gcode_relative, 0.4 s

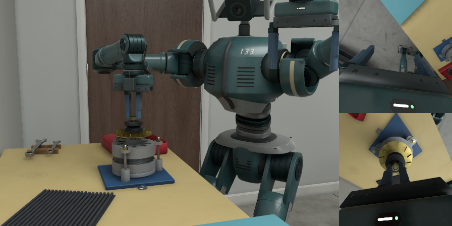R 419 -153 190, 1 0 -100, -44 90 0, 18. L 455 352 356, 0 0 -100, 0 -100 0, 110. Base. Camera 1206 612 381, -77 -61 -17, -62 78 1

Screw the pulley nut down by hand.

T1 G91 G1 X-0.1 Y0.3 Z-0.1 A0.2 B0.5 C-39.7 S0.0
